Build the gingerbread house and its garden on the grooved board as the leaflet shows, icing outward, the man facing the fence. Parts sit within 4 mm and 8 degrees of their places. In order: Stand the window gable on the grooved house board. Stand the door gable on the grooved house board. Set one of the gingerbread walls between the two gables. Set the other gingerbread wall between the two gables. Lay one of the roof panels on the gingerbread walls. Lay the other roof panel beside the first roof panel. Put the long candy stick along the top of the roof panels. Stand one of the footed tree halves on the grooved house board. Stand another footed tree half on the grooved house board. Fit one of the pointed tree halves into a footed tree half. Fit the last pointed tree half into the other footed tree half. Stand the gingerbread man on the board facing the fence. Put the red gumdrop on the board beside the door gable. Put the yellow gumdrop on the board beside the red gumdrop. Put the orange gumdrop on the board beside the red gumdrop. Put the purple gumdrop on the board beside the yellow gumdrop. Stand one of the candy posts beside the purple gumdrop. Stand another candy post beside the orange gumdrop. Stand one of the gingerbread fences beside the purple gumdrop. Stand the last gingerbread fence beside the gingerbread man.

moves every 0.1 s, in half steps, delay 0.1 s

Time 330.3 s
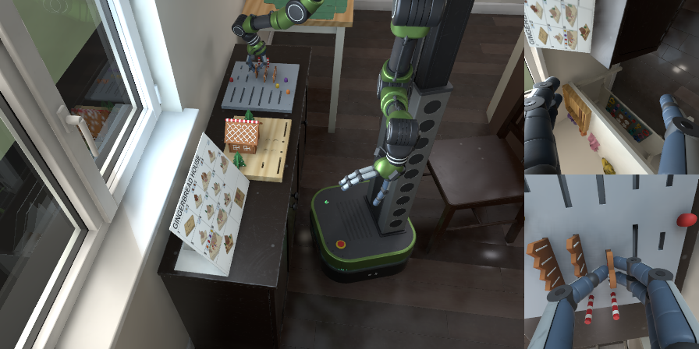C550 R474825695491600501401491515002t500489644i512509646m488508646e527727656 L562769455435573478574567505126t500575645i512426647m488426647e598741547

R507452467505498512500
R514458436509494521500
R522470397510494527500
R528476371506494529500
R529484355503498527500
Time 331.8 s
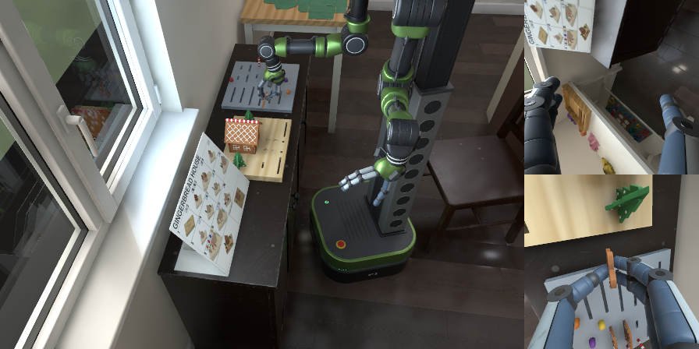C550 R487813620464593495408466520002t500489644i512509646m488508646e577745627 L562769455435573478574567505126t500575645i512426647m488426647e598741547

R525490348482502492500
R525490348484500488500
R525490348486498485500
R524490347488496484500
R524490347489496482500
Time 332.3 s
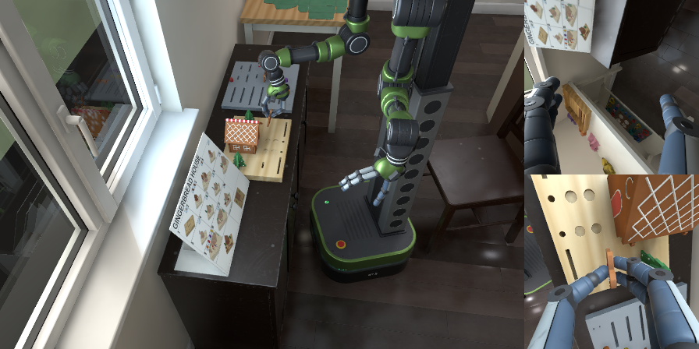C550 R493811589472595486406476523002t500489644i512509646m488508646e574746627 L562769455435573478574567505126t500575645i512426647m488426647e598741547

R522488346494494483500
R524488347498492480500
R522490346499490481500
R515492347498490483500
R482500372498492487500
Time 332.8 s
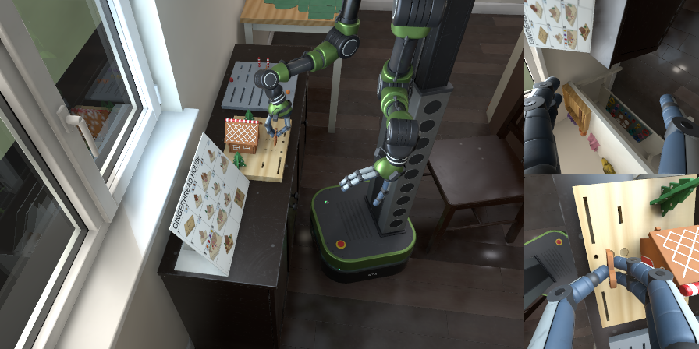C550 R498809558485598484402488518002t500489644i512509646m488508646e561744618 L562769455435573478574567505126t500575645i512426647m488426647e598741547

R442514409
R417528452
R417538484
R442538501
R472534505
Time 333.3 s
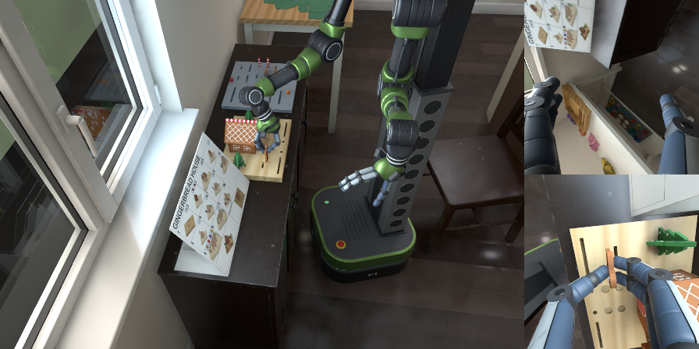C550 R485815547489598483402491516002t500489644i512509646m488508646e543738606 L562769454435573479574567505126t500575645i512426647m488426647e598741547

R491522504
R501512503
hold
hold
hold
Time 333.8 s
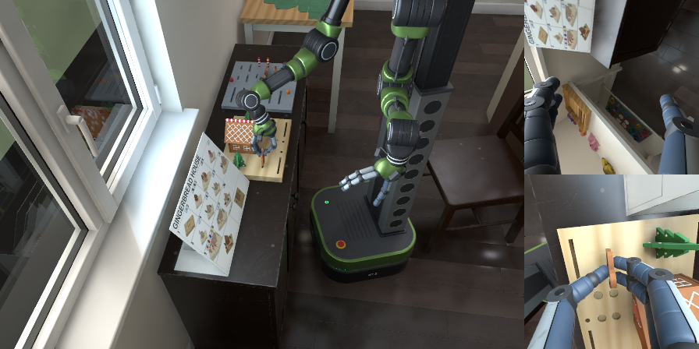C550 R483818547488598483402491516002t500489644i512509646m488508646e541737605 L562769455435573478574567505126t500575645i512426647m488426647e598741547

hold
hold
hold
R503498502
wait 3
R501504503501496503500
R499508502502494504500
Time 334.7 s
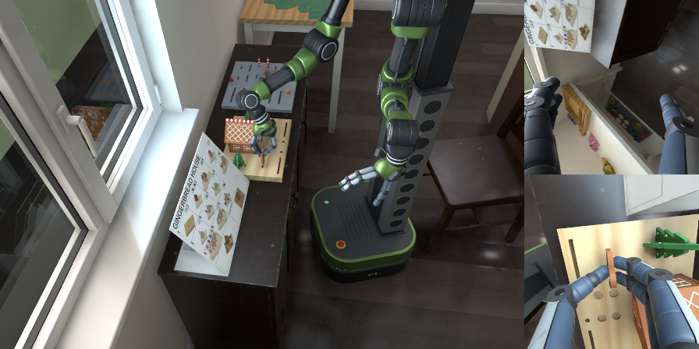C550 R483818547488598483402491516002t500489644i512509646m488508646e542737605 L562769455435573478574567505126t500575645i512426647m488426647e598741547

R500510500
R500510500
R501508503
R501506505
R502504508
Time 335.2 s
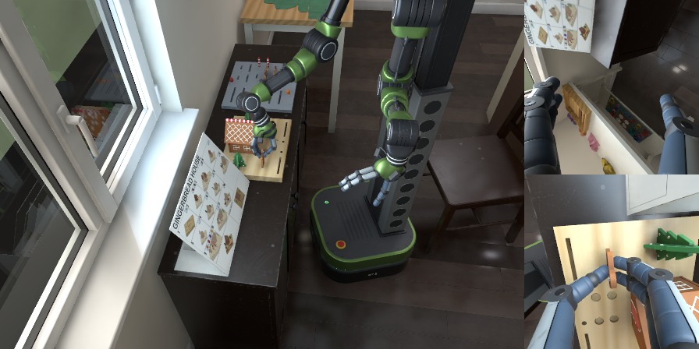C550 R483820547487598484402489514002t500489644i512509646m488508646e541737605 L562769455435573479574567505126t500575645i512426647m488426647e598741547

R504502509503500499500
R503502502510500499500
R501502494520500498500
R499506486528500495500t500510496m500489495
R498508483531500495500
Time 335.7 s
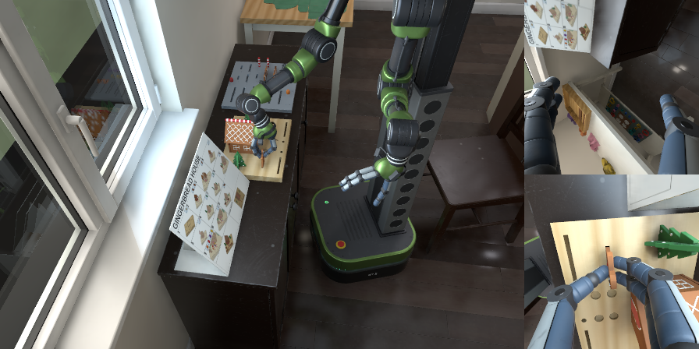C550 R483821547488599492401489513002t500489644i512509646m488508646e538735601 L562769455435573478574567505126t500575645i512426647m488426647e598741547

R500504488524500495500
hold
hold
R502498504
hold
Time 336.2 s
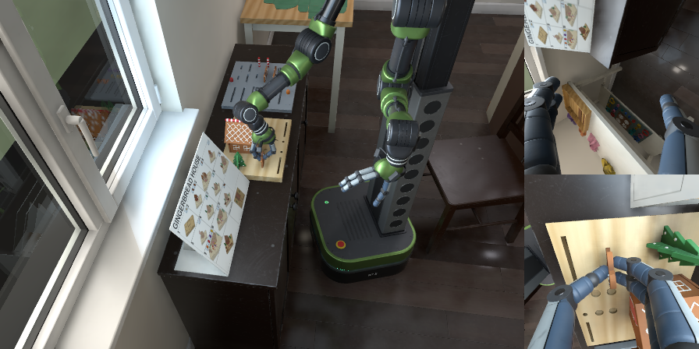C550 R483822545490599503401490512002t500489645i512509646m488508646e534731596 L562769454435573479574567505126t500575645i512426647m488426647e598741547

hold
R502506501
R501512498
R501514498
R501512498t500508497i500494498m500492496
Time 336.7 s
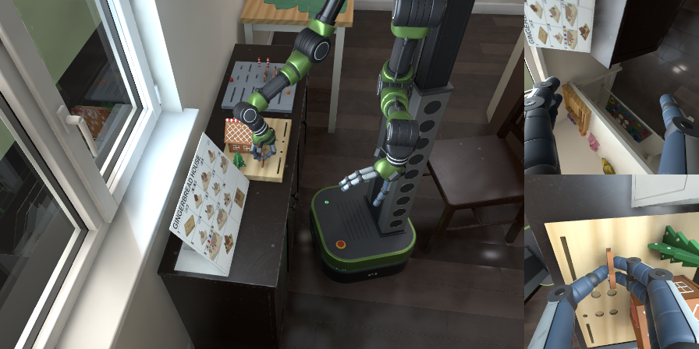C550 R483823545490600503401490512002t500489645i512509646m488508646e533730595 L562769454435573479574567505126t500575645i512426647m488426647e598741547

Rt500503499i500498499m500497499
Rt500499500i500501500m500501500
Rt500498500i500502500m500502500
Rt500497500i500503500m500503500
Rt500496500i500504500m500504500
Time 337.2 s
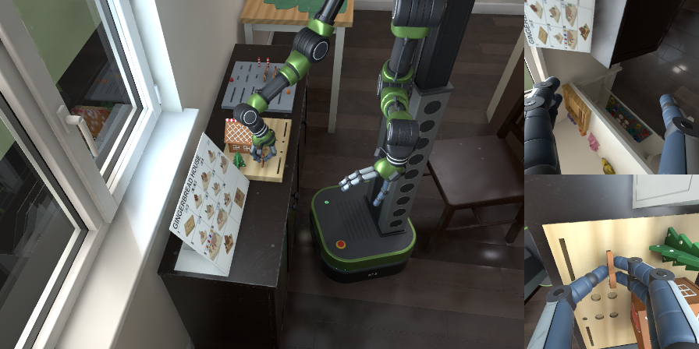C550 R483824545490600503401490512007t500487645i512511646m488510646e532729594 L562769455435573478574567505126t500575645i512426647m488426647e598741547

hold
Ri500503500m500505500
Rt500499500i500503500
R502498501t500499500
hold
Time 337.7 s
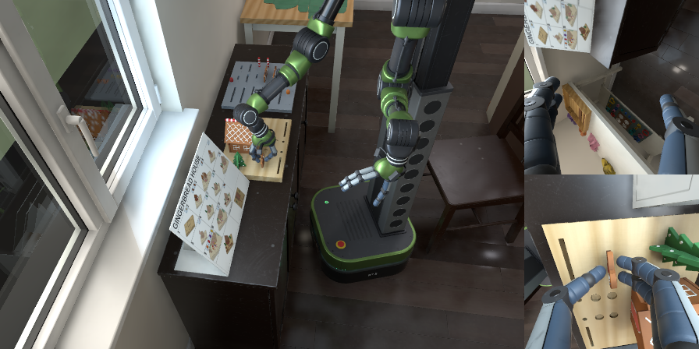C550 R483824545490599503401490512015t500483645i512516646m488516646e532729594 L562769454435573479574567505126t500575645i512426647m488426647e598741547

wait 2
R502478501t500495500i500505500m500505500
R502456501
R502436501499500502500
R502426504497502505500
R505414515492508514500
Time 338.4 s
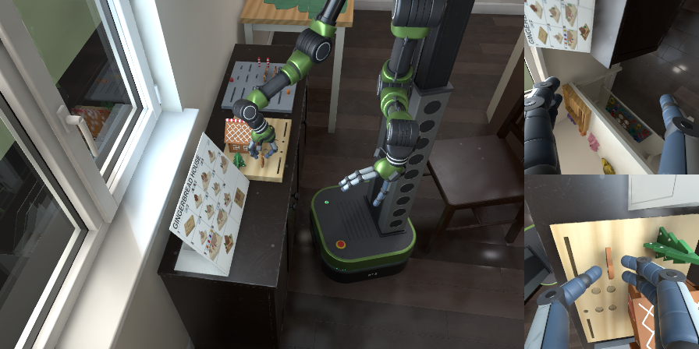C550 R483816545489599502401489512025t500478645i512521646m488521647e536732597 L562769454435573479574567505126t500575645i512426647m488426647e598741547

R509402528484514523500
R510388547474518533500
R511380564470518540500
R504396593475502543500
R494426614487484546500
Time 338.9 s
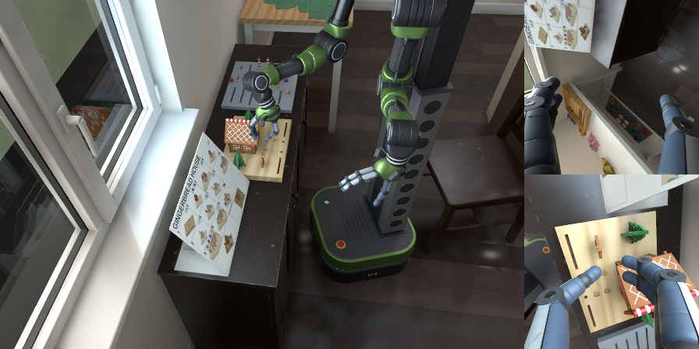C550 R483794554468594488407471524026t500478645i512521646m488521647e556743614 L562769455435573479574567505126t500575645i512426647m488426647e598741547

R479468631506460545500
R470502635522442543500
R464524634537432535500
R463532631547426527500
R464534630553426517500
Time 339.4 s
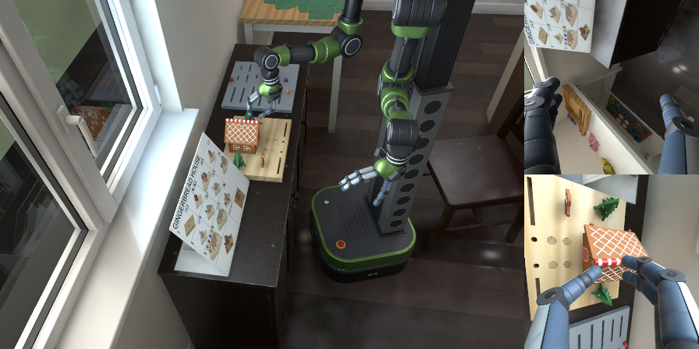C550 R477792577449584482415447491026t500478645i512521646m488521647e567745624 L562769455435573478574567505126t500575645i512426647m488426647e598741547

R464534630554426506500
R462536633556428495500
R459534638556430484500
R457536642551438472500
R455536642545446462500
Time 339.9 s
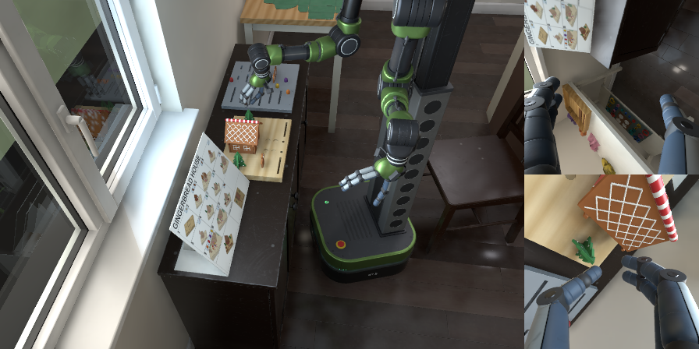C550 R469799604456589488436460434026t500478645i512521646m488521647e565745624 L562769455435573478574567505126t500575645i512426647m488426647e598741547

R455536642538454455500
R456536643531460455500
R458536644523456467500
R460536645517450482500
R462536646512442495500
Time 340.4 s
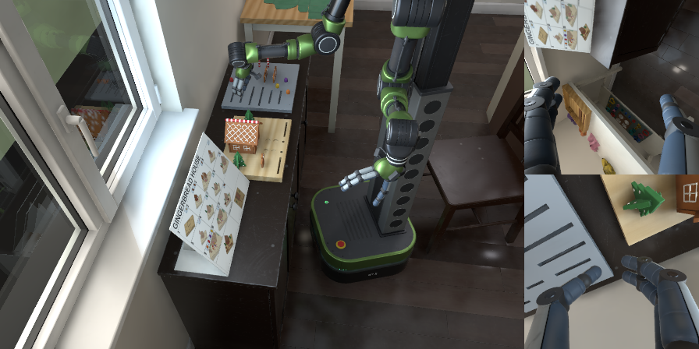C550 R458808636485599500460494409026t500478645i512521646m488521647e546741625 L562769455435573479574567505126t500575645i512426647m488426647e598741547

R462536646508440502500
R462536646507438504500
R462536646506436506500
R462538646507436508500
R461536644507436508500
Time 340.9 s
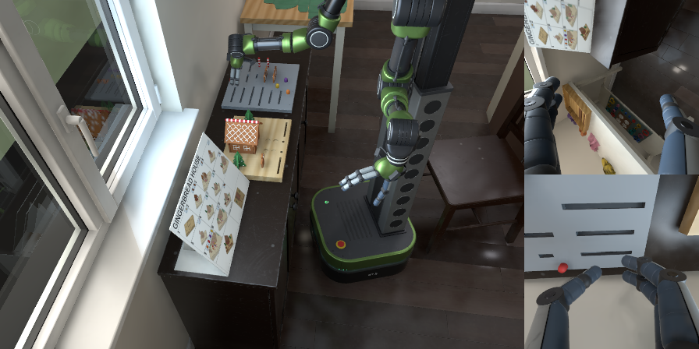C550 R449815665483599496502496400026t500478645i512521646m488521647e541740633 L562769455435573478574567505126t500575645i512426647m488426647e598741547

R464536634504440509500
R468532620505448507500
R478532589503462506500
R488532557502476504500
R496524528502488504500
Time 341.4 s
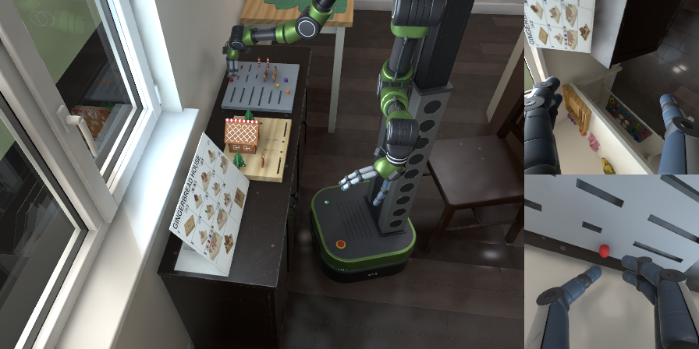C550 R443823687482598492535499406026t500478645i512521646m488521647e533735644 L562769455435573478574567505126t500575645i512426647m488426647e598741547

hold
hold
hold
hold
hold
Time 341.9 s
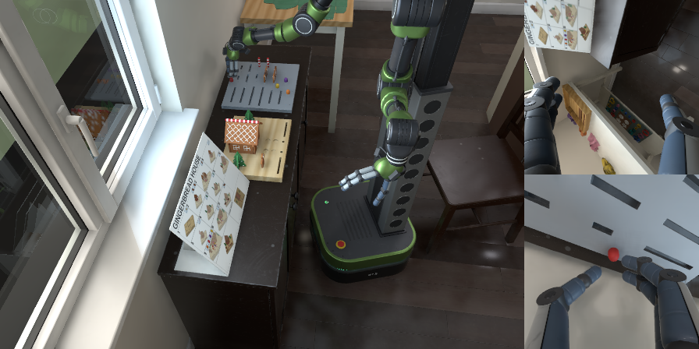C550 R442825688481598492537500407026t500478645i512521646m488521647e532734645 L562769455435573478574567505126t500575645i512426647m488426647e598741547

R504518500
R505536499
R506542497
R504536498
hold
R503510499
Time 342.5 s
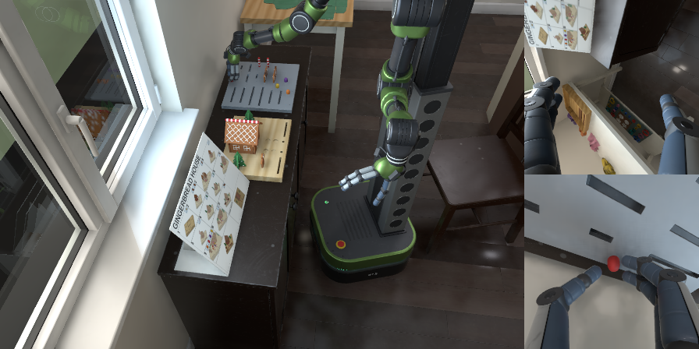C550 R443831688481598492537500407026t500478645i512521646m488521647e528731647 L562769455435573478574567505126t500575645i512426647m488426647e598741547

hold
Rt500503500i500496500m500496500
Rt500504500m500495500
Ri500496500m500495500
R501498498t500504500i500495500m500495500
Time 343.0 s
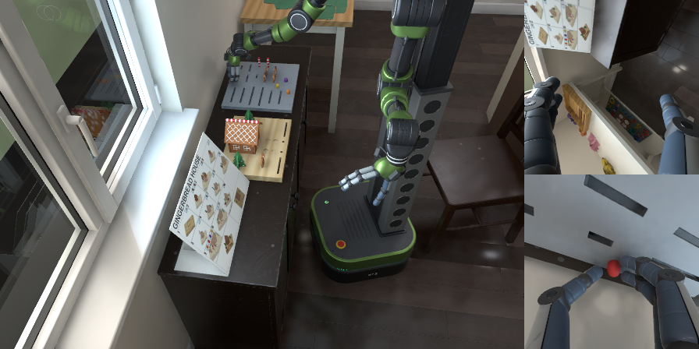C550 R443832688481598492537500407021t500480645i512519646m488518647e527731647 L562769455435573478574567505126t500575645i512426647m488426647e598741547

Rt500504500m500495500
Ri500495500m500495500
Rt500504500i500495500m500495500
Ri500495500m500495500
Rt500499500i500499500m500499500
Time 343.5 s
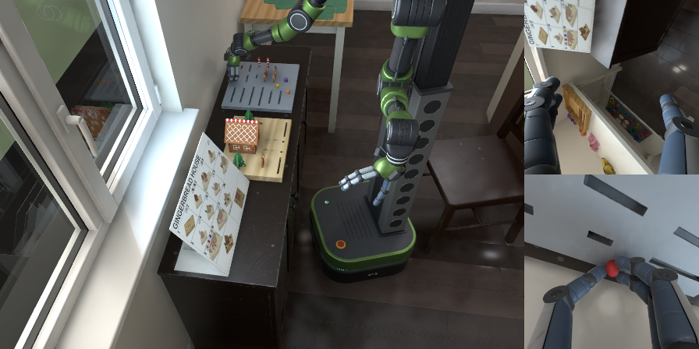C550 R443832688481598492537500407010t500485645i512513647m488512647e527731647 L562769455435573478574567505126t500575645i512426647m488426647e598741547

Rt500503499i500498499m500497499
Rt500505498i500497498m500496498
Rm500497498
Rt500506498i500496499m500496498
L503500499
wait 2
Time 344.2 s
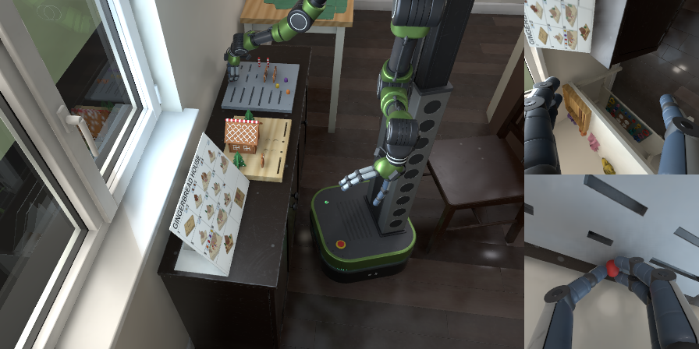C550 R443832688481598492537500407008t500486645i512512647m488510646e527731647 L562769455435573478574567505126t500575645i512426647m488426647e598741547

hold
hold
R504498498
hold
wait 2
R504478493
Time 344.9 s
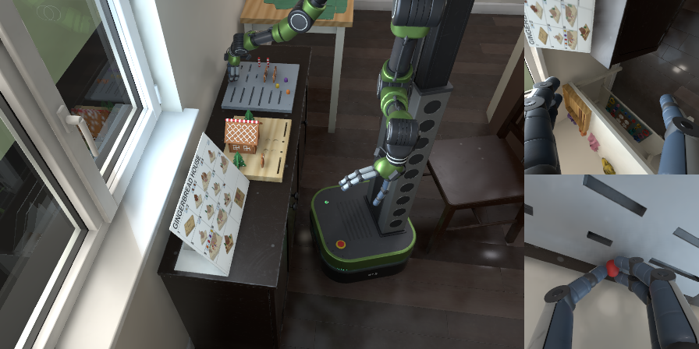C550 R443832688481598492537500407008t500486645i512512647m488510646e527731647 L562769455435573478574567505126t500575645i512426647m488426647e598741548

R507460483
R520450454500502500500
R534452421500504500500
R546458388500506500500
R553460373500508500500
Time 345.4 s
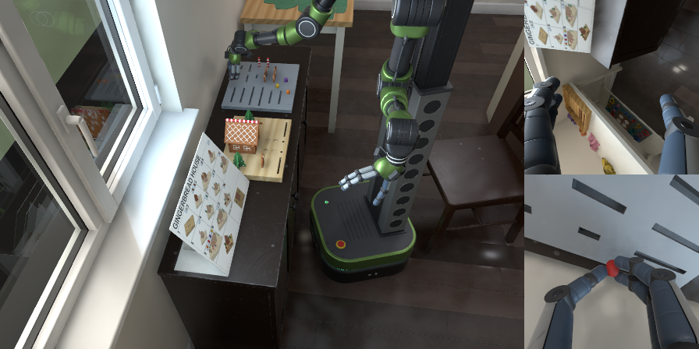C550 R445826682481598493536500407008t500486645i512512647m488510646e537737641 L562769455435573478574567505126t500575645i512426647m488426647e598741548

R557462366500508500500
R557462366498508499500
R557462366498508499500
R555462365498508499500
R555462365500508500500
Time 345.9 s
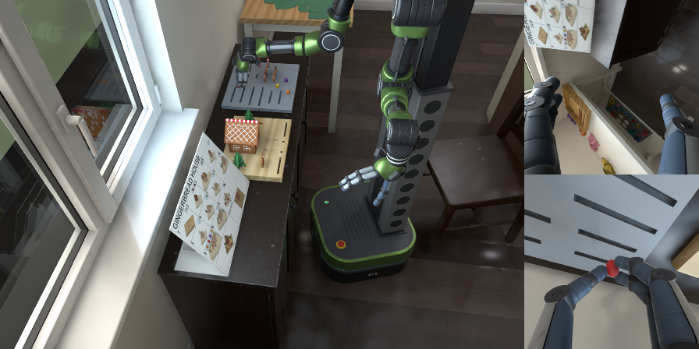C550 R457818656480598494531500405008t500486645i512512647m488510646e556744630 L562769455435573478574567505126t500575645i512426647m488426647e598741547

R555462365500508500500
R555462365498508499500
R555462365498508499500
R555462365498508499500i500495498m500497499
R558464365498508499500
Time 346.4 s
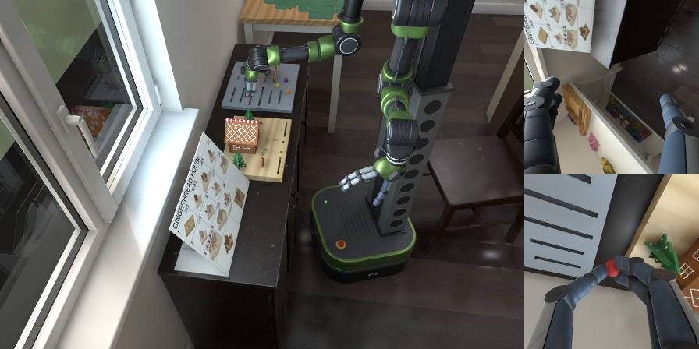C550 R469810626480598495524500403008t500486645i512512647m488510646e570745626 L562769455435573478574567505126t500575645i512426647m488426647e598741547

R557464366498508499500
R557464366498508499500
R555462365498508499500
R555462365497508501500
R556462364
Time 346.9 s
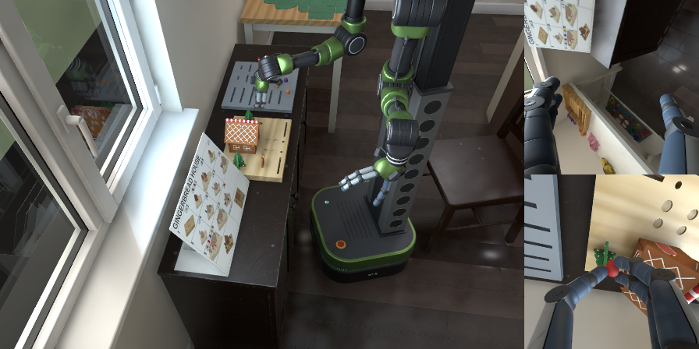C550 R481802599479598496519500402008t500486645i512512647m488510646e571745625 L562769455435573478574567505126t500575645i512426647m488426647e598741547

R555464365495502504500
R553472364492498507500
R547488370491498508500
R528534396495502501500
R503580428501510494500
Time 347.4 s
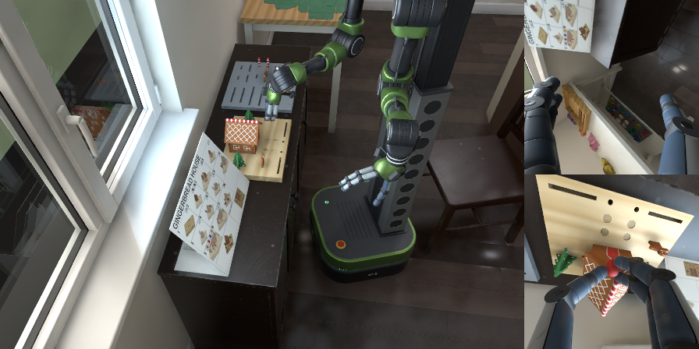C550 R491797574476597494518498402008t500486645i512512647m488510646e568745621 L562769455435573478574567505126t500575645i512426647m488426647e598741547

R480616463505512491500
R469626486505510491500
R471618502
R479598504501502498500
R491570504
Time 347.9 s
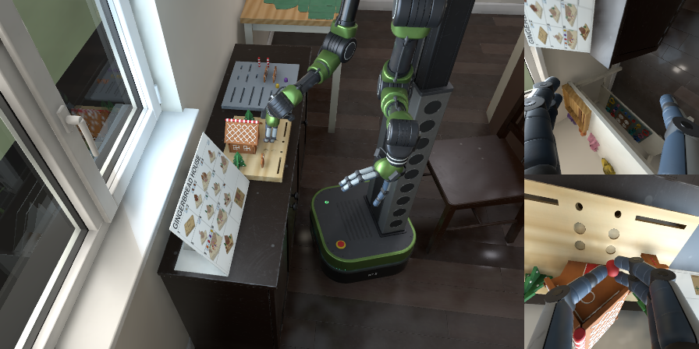C550 R488820565480598498512500401008t500486645i512512647m488510646e557742609 L562769454435573479574567505126t500575645i512426647m488426647e598741547

R498546503
R501524503
hold
hold
hold
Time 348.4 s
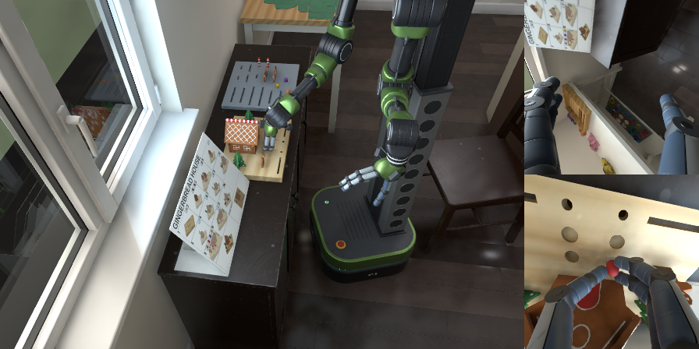C550 R487828565480598498512500401008t500486645i512512647m488510646e556742608 L562769455435573478574567505126t500575645i512426647m488426647e598741547

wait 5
R501500503
hold
hold
hold
R500502500499500502500
R500506500
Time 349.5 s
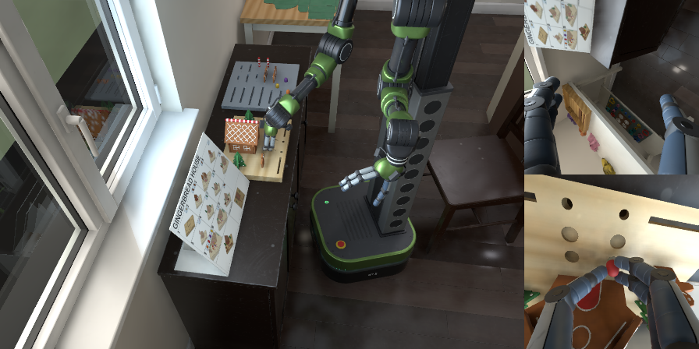C550 R486828566479598497512500401008t500486645i512512647m488510646e556742608 L562769455435573478574567505126t500575645i512426647m488426647e598741547

R498508499498500503500
R499506502
R499506502
hold
R502504501
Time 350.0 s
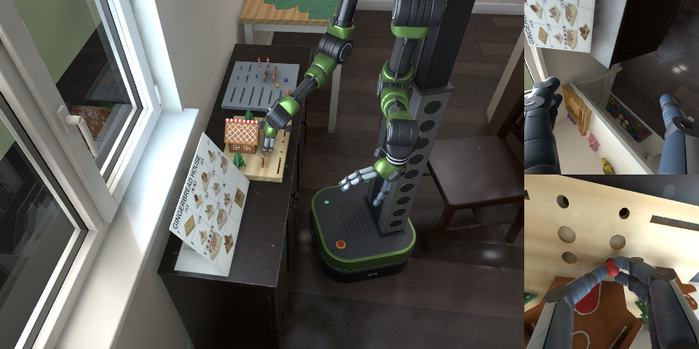C550 R486829565478598497512499401008t500486645i512512647m488510646e555742608 L562769455435573479574567505126t500575645i512426647m488426647e598741547

R502504501t500503499i500496498m500498499
Rt500501500i500499500m500499500
Rt500499500i500501500m500501500
Rt500498500i500503500m500502500
Rt500497500i500504501m500504500
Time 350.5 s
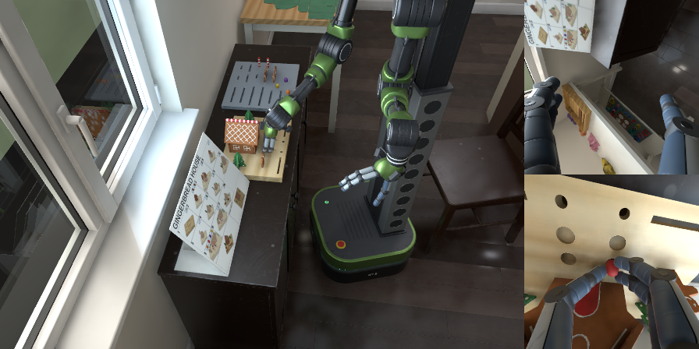C550 R486830565478598497512499401010t500485645i512512646m488511647e555742607 L562769455435573478574567505126t500575645i512426647m488426647e598741547

Rt500496500i500506501m500505500
Rt500496500i500508501m500506500
Rt500498500i500509501m500505500
Ri500508501
Ri500507501
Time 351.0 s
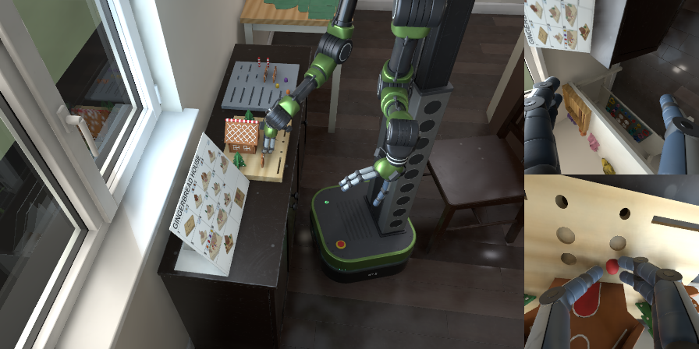C550 R486830565478598497512499401020t500480645i512517646m488518647e555742607 L562769455435573478574567505126t500575645i512426647m488426647e598741547

hold
hold
R502478501t500498500i500506501m500502500
R503460506500502500500
R508448530501510498500t500498500i500501501
R515454562500522496500i500497500
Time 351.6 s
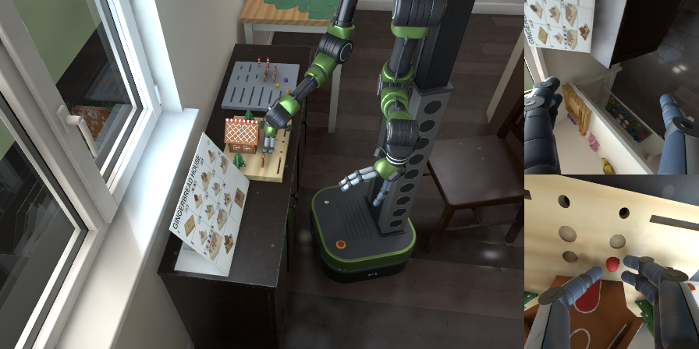C550 R486826566478598497511499401027t500479645i512525647m488520647e557742610 L562769455435573479574567505126t500575645i512426647m488426647e598741547

R524466599501536494500
R529480625500546493500
R533488642500550493500
R535490647498552492500
R535490647497550494500
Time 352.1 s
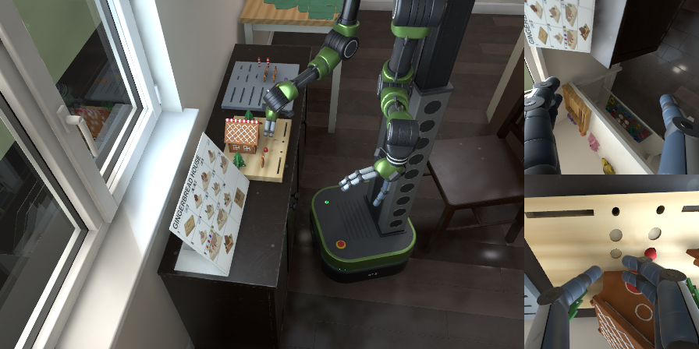C550 R491821588483598502484499401026t500478645i512522647m488521647e566745621 L562769455435573479574567505126t500575645i512426647m488426647e598741547

R535490647496550495500
R536492646495548497500
R536492646495548497500
R535492647497548498500
R535492647497550498500
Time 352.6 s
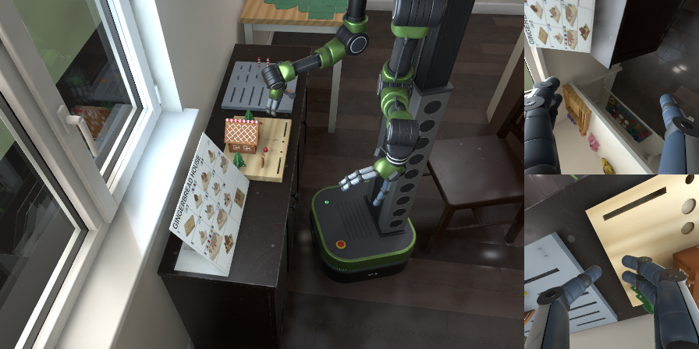C550 R497819618487599503451496413026t500478645i512522647m488521647e577745628 L562769455435573479574567505126t500575645i512426647m488426647e598741547

R535492647497552498500
R535492647498552496500
R535492647498550496500
R534492649497550498500
R525496648497550498500
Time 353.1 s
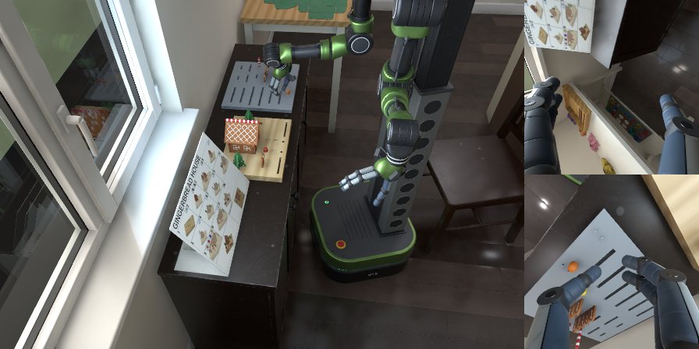C550 R503818645490599503426495433026t500478645i512522647m488521647e580745627 L562769455435573478574567505126t500575645i512426647m488426647e598741547

R513502641496548495500
R484518608497538494500
R459532571496526491500
R457538538497516489500
R470534515496510486500
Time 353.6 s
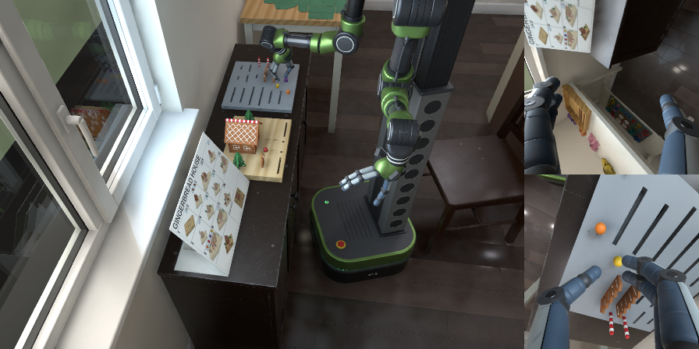C550 R502821671495600501409496460026t500478645i512522647m488521647e564745631 L562769455435573478574567505126t500575645i512426647m488426647e598741547

hold
R498508499
hold
hold
R502500501
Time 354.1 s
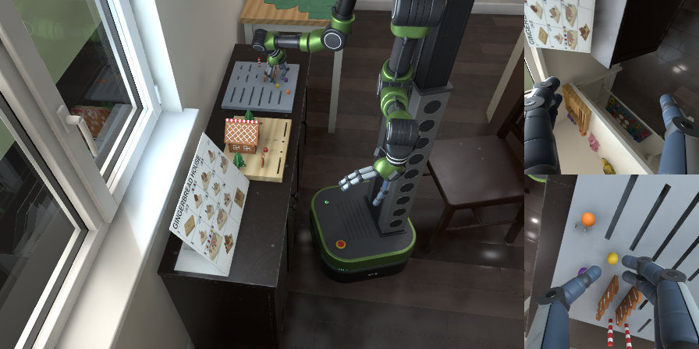C550 R500824672500600500407500463026t500478645i512522647m488521647e559744633 L562769455435573478574567505126t500575645i512426647m488426647e598741547

hold
hold
R500512500
R501524498
R501536498
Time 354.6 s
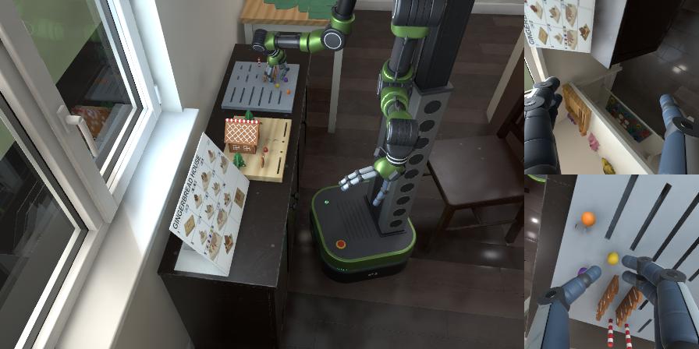C550 R499825672500600500407500463026t500478645i512522647m488521647e559744633 L562769455435573478574567505126t500575645i512426647m488426647e598741547

R503540499
R503534499
R503524499
R503514499
hold
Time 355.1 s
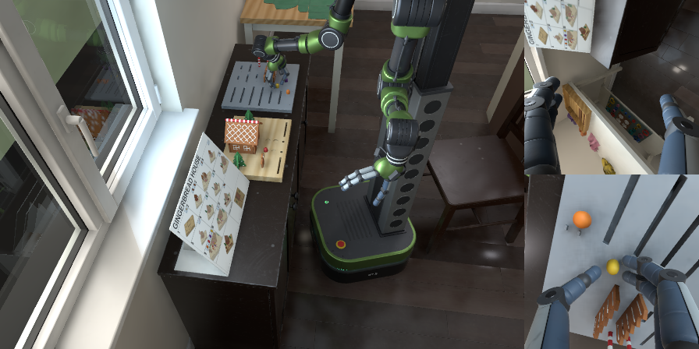C550 R499832672500600500407500463026t500478645i512522647m488521647e556744634 L562769455435573478574567505126t500575645i512426647m488426647e598741547

hold
Rt500504500i500495500m500496500
Rt500505500m500495500
Rt500505500i500494500m500495500
Rt500505500i500494500m500495500
